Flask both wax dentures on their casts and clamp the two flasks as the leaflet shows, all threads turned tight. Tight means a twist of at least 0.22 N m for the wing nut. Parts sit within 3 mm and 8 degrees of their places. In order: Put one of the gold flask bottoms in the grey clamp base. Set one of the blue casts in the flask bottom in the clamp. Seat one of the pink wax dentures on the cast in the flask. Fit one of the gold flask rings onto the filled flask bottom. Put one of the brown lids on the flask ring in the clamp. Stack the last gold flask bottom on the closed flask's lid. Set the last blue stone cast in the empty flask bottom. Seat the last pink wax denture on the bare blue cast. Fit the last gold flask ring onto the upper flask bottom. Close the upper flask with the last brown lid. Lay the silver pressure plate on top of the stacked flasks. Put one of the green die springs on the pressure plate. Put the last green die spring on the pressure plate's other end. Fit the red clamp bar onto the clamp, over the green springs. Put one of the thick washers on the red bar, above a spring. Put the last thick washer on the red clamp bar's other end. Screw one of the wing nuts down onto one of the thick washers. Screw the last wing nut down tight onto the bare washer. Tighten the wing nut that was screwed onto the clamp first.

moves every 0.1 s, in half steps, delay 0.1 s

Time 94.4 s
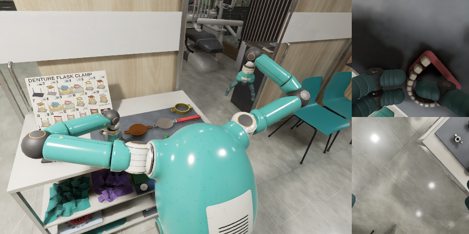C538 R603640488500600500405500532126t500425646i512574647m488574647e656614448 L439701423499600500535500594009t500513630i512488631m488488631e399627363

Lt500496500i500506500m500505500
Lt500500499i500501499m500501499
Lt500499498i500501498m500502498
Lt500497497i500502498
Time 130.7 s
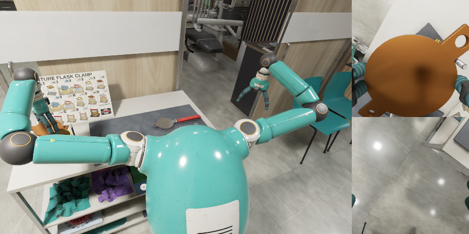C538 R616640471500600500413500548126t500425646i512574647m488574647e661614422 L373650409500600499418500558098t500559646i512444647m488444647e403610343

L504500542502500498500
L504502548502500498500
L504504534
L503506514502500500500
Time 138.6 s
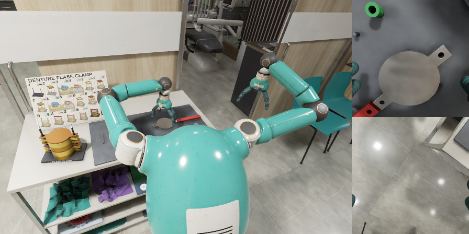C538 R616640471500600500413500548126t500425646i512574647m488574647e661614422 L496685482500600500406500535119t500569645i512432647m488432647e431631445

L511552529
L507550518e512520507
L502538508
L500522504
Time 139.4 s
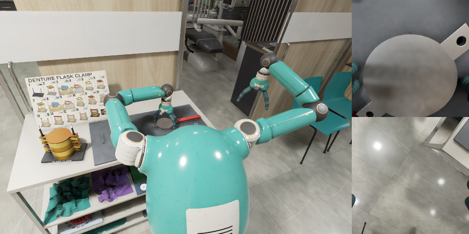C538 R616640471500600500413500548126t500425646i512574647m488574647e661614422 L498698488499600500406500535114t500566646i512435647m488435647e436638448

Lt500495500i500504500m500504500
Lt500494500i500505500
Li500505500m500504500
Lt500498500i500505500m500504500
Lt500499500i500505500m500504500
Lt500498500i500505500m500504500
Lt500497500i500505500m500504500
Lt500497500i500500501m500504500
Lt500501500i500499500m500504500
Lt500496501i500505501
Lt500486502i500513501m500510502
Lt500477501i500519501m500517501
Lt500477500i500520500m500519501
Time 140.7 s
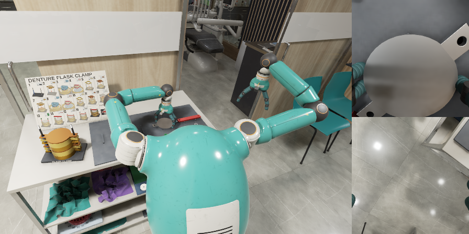C538 R616640471500600500413500548126t500425646i512574647m488574647e661614422 L498698488499600500406500535098t500558646i512443647m488443647e436638448

Lt500476500i500520500m500520500
hold
Li500520500
hold
L500498500
L500486500
L498470498
L486444491
L465424480
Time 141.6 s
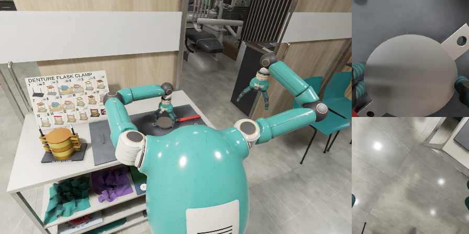C538 R616640471500600500413500548126t500425646i512574647m488574647e661614422 L497695488499600499406500535098t500559646i512444647m488444647e436636448

L438424461500504500500
L413438444500506500500
L401446439500506500500
L401446439500506500500
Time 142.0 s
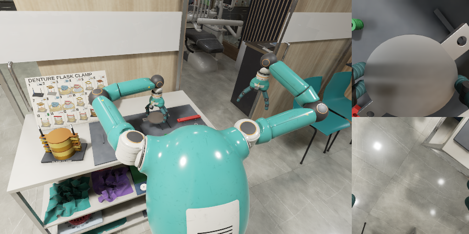C538 R616640471500600500413500548126t500425646i512574647m488574647e661614422 L482680478500600500407500537098t500559646i512444647m488444647e423629439

L403448439498506500500
L403448439498506500500
L401448439500506500500e441468399
L399446437500506500500e449466390
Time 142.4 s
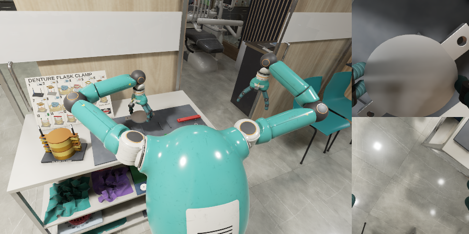C538 R616640471500600500413500548126t500425646i512574647m488574647e661614422 L461669465500600500409500541098t500559646i512444647m488444647e406623420

L403446439498506500500e457474390
L403446439498506502500e469474391
L403448439498506502500
L403448439500506500500
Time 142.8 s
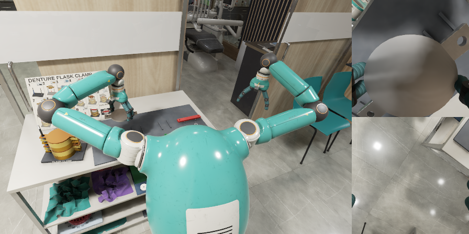C538 R616640471500600500413500548126t500425646i512574647m488574647e661614422 L439658451500600500411500546098t500559646i512444647m488444647e396617396

L401452439500506500500
L399458437498506500500
L397468435498506500500
L395476435500506502500
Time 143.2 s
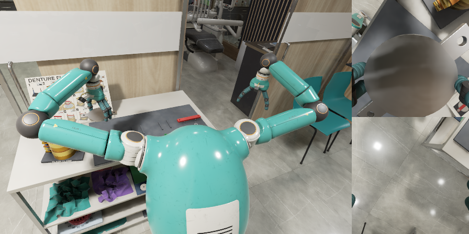C538 R616640471500600500413500548126t500425646i512574647m488574647e661614422 L416648437501600500413501550098t500559646i512444647m488444647e395613372

L395482435500508502500e518494419
L395490433500508502500e519498431
L395492433500506502500e519498441
L397492435500506502500e518496453
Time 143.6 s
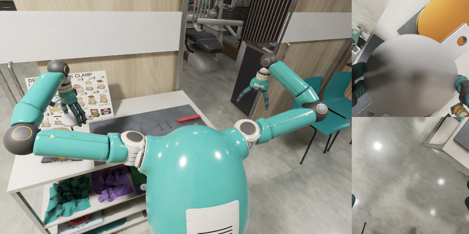C538 R616640471500600500413500548126t500425646i512574647m488574647e661614422 L393646422500600500416500554098t500559646i512444647m488444647e399611353

L407498442498506502500e512498467
L424504452e509500480
L453512472500502502500
L481518489500502502500
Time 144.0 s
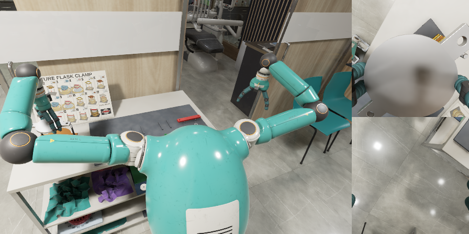C538 R616640471500600500413500548126t500425646i512574647m488574647e661614422 L374647409500600499418501557098t500559646i512444647m488444647e402611345

L496512498
hold
L502496502500500500500
hold
L500496502
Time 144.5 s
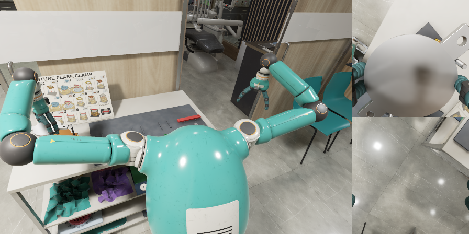C538 R616640471500600500413500548126t500425646i512574647m488574647e661614422 L373650409500600499418500558098t500559646i512444647m488444647e403611343

L501496512
L503498528
L506498544
L506500550
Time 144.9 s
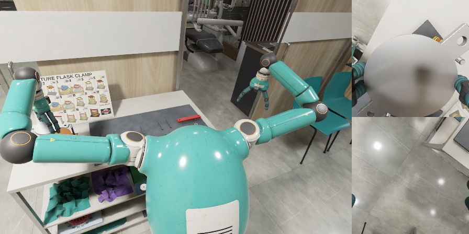C538 R616640471500600500413500548126t500425646i512574647m488574647e661614422 L373650412500600499418500558098t500559646i512444647m488444647e402611346

L506504534
L503506512
L502506500
L502506500
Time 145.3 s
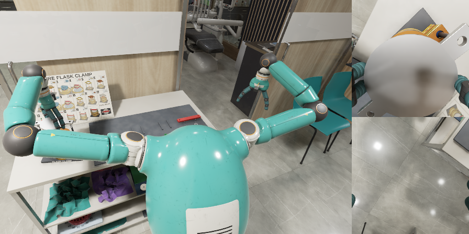C538 R616640471500600500413500548126t500425646i512574647m488574647e661614422 L374651419500600499418500558098t500559646i512444647m488444647e399611352

L500506500
L500504500
hold
hold
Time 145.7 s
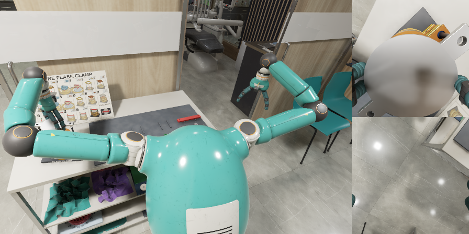C538 R616640471500600500413500548126t500425646i512574647m488574647e661614422 L374653419500600499418500558098t500559646i512444647m488444647e399611351

hold
L500506500
L500520500
L502540500
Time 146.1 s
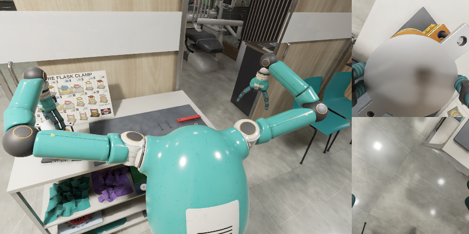C538 R616640471500600500413500548126t500425646i512574647m488574647e661614422 L374654419500600499418500558098t500559646i512444647m488444647e400611351

L502552498
L500550500e500506492
L500538500
L502524500
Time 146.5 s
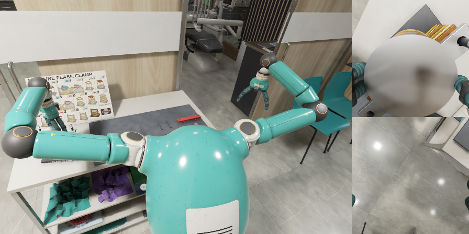C538 R616640471500600500413500548126t500425646i512574647m488574647e661614422 L374665419500600499418500558098t500559646i512444647m488444647e400611349

L502514500
L500504500
hold
hold
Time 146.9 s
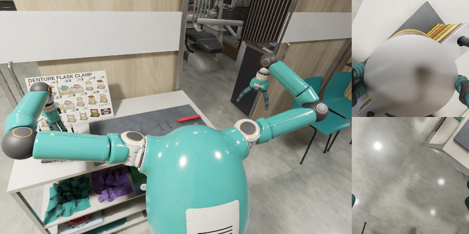C538 R616640471500600500413500548126t500425646i512574647m488574647e661614422 L374669419499600500419500558098t500559646i512444647m488444647e400611349

L500502500t500488501i500510501m500509501
Lt500501500i500500501m500501500
Lt500501500i500499500m500499500
Lt500502500i500498500m500497500
Lt500503500i500497500m500496500
Lt500507500i500492500m500492500
Lt500509500i500487500m500488500
Lt500508500
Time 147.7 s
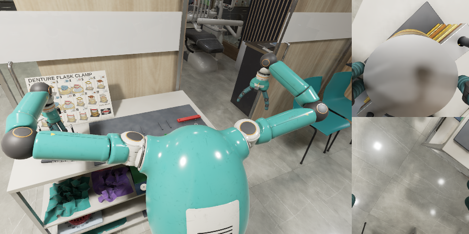C538 R616640471500600500413500548126t500425646i512574647m488574647e661614422 L374670419500600499419500558109t500565646i512438647m488438647e400611349

Lt500505500
hold
hold
hold
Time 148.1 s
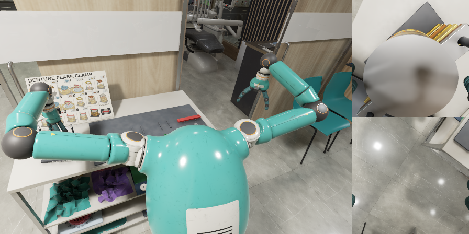C538 R616640471500600500413500548126t500425646i512574647m488574647e661614422 L374670419500600499419500558126t500573646i512428647m488428647e400611349

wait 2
L500486500t500492500i500508500m500508500
L500470500t500489500i500512500m500512500
L500446500t500490500i500511500m500511500
L504424502t500492499i500510499m500511499
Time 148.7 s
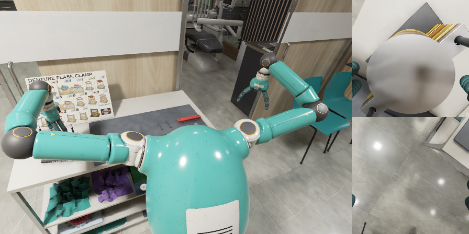C538 R616640471500600500413500548126t500425646i512574647m488574647e661614422 L374666419500600499419500558113t500566646i512435647m488436647e400611349

L520410507500506500500t500494500i500511500m500511500
L541410514500512500500t500495500i500511500m500512500
L573440524500522500500t500494500i500512500m500512500
L602478533500530500500t500493500i500511500m500512500e489510525
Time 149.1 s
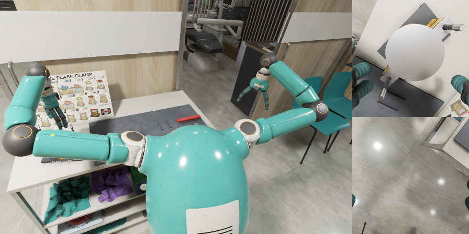C538 R616640471500600500413500548126t500425646i512574647m488574647e661614422 L378648420500600500421500561091t500557646i512449647m488449647e399611352

L614498536498532500500t500492500i500512500m500512500e488510533
L616502538498534498500t500491500i500512500m500512500
L616508538500534498500t500491500i500512500m500512500
L616514538500532498500t500491500i500512500m500511500
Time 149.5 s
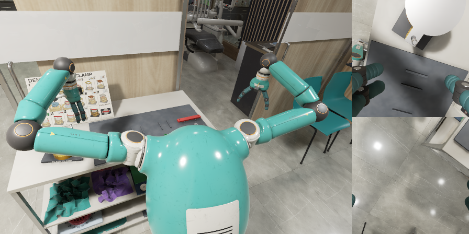C538 R616640471500600500413500548126t500425646i512574647m488574647e661614422 L402645428499600499438500579068t500548646i512463647m488464647e397612359

L614524536500532498500t500491500i500505500m500505500
L612534537500532498500t500489500i500505500m500504500
L610542535500532498500t500488500
L606548533500530498500t500498499i500503499
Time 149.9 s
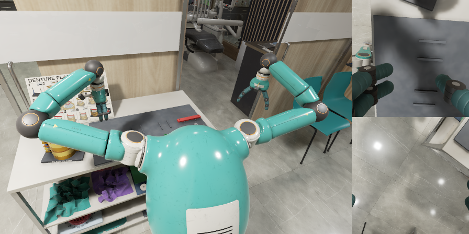C538 R616640471500600500413500548126t500425646i512574647m488574647e661614422 L427650437499600500459500591047t500537646i512472647m488473647e395613374

L604552535500530498500t500492497i500508498m500508498e509512598
L604552535500530498500t500497500i500501500m500501500e517512603
L604552533502530498500t500490498i500505499m500505499
L604552533502530498500t500499501i500497501m500497501
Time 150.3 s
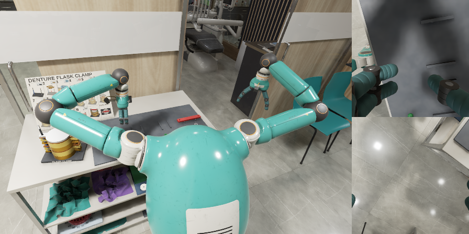C538 R616640471500600500413501548126t500425646i512574647m488574647e661614422 L451661445499600499482500598033t500528644i512478646m488478646e397616396

L604552533500530498500t500500501
L604552533500530498500
L604552533500530500500e567526603
L600550533502528500500
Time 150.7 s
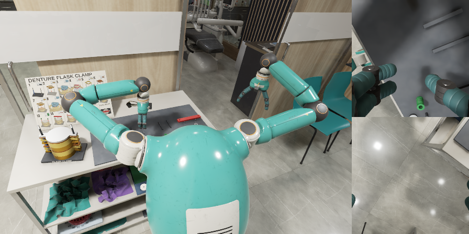C538 R616640471500600500413501548126t500425646i512574647m488574647e661614422 L474673452500600499505501600033t500526646i512476647m488476647e407623421

L590544530502526498500
L575538522500522498500
L551526516502514500500
L531516511502508500500
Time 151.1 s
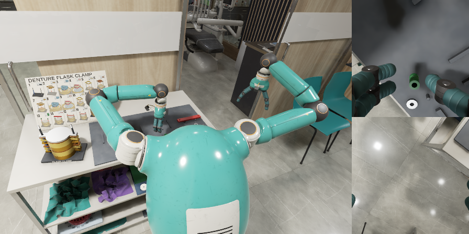C538 R616640471500600500413501548126t500425646i512574647m488574647e661614422 L494683459500600499524501597034t500526646i512475647m488475647e422628439

L514506505
L504502502500502498500
hold
hold
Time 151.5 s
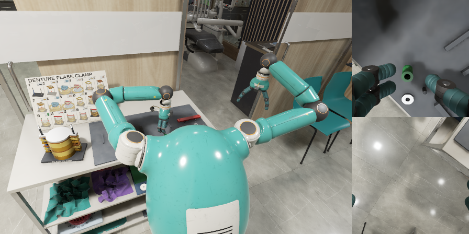C538 R616640471500600500413500548126t500425646i512574647m488574647e661614422 L498685460500600500528500596034t500526646i512475647m488475647e426630442

L506508496
L514520493
L516536493500498500500
L512548495
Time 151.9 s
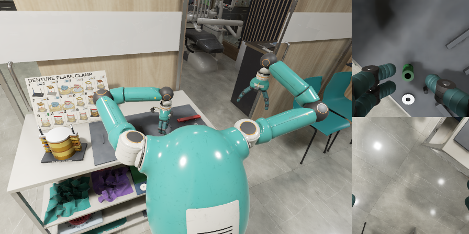C538 R616640471500600500413500548126t500425646i512574647m488574647e661614422 L499687460500600500528500596034t500526646i512475647m488475647e427631442

L506542498
L502526500
L500512500
hold
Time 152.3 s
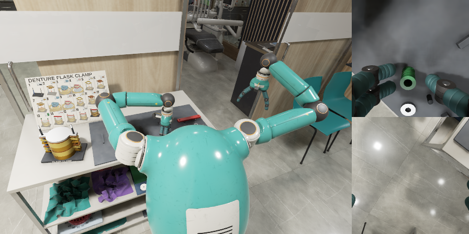C538 R616640471500600500413500548126t500425646i512574647m488574647e661614422 L501696459500600500528500596034t500526646i512475647m488475647e428636444

hold
hold
Lt500494500i500505500m500505500
hold
Lt500494500i500505500m500505500
